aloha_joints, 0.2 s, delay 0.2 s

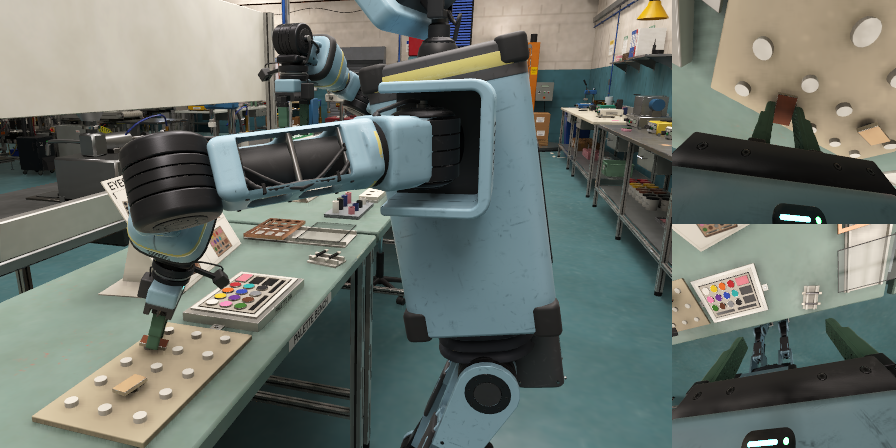R joints 109 40 -66 110 -74 115 -105, 389 -187 356, 0 0 -100, 0 -100 0, 110. L joints 100 50 -115 109 59 -61 -85, 476 267 33, 32 5 -95, -38 92 -8, 26. Torso joints 500. Base. Camera -89 964 467, 30 -92 -26, -95 -31 0
[1.741, 0.865, -2.004, 1.906, 1.032, -1.068, -1.491, 0.23, 1.899, 0.698, -1.148, 1.921, -1.293, 2.005, -1.838, 1.00, 0.500, 0.000, 0.000, 0.000]

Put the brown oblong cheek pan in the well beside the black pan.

[1.756, 0.876, -1.999, 1.929, 1.041, -1.085, -1.490, 0.20, 1.899, 0.699, -1.148, 1.922, -1.292, 2.005, -1.837, 1.00, 0.500, 0.000, 0.000, 0.000]
